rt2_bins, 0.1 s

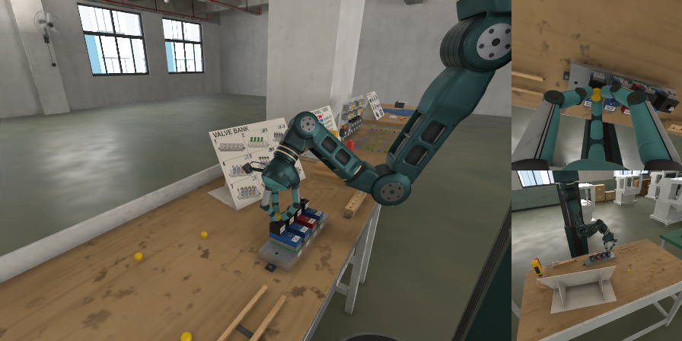R 380 247 118, 2 0 -100, -11 -99 0, 15, tips 0 -16 152, 13 8 152, -14 8 152. Base. Camera 12 731 493, 63 -68 -38, -73 -68 1

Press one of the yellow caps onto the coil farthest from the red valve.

0 128 128 127 128 128 128 255 128 128 128 128 128 128 128 128 128 128 128 128
